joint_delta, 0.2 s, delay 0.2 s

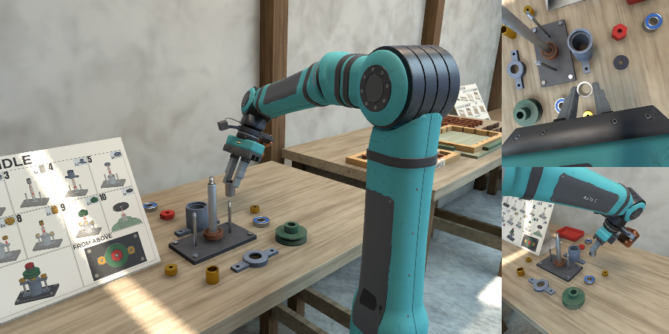R joints 10 -3 110 26 84 66, 585 5 109, -7 46 -89, 99 15 0, 27. Base. Camera -325 541 489, 80 -52 -31, -55 -84 0

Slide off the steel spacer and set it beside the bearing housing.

R504520548501437466473 B500500500
